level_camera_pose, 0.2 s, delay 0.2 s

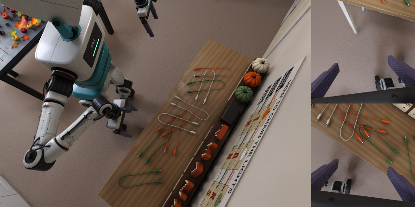R -202 904 211, 26 97 -5, -17 0 -98, 128. L -91 905 821, 26 97 -5, -18 0 -98, 128. Base. Camera 1123, -8 94 32, 100 9 0
R449726303526597495483500402128 L477726455526597495482500402128 B500500500

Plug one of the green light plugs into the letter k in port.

R450726303525597495482500402128 L477726455525597495482500402128 B614490403
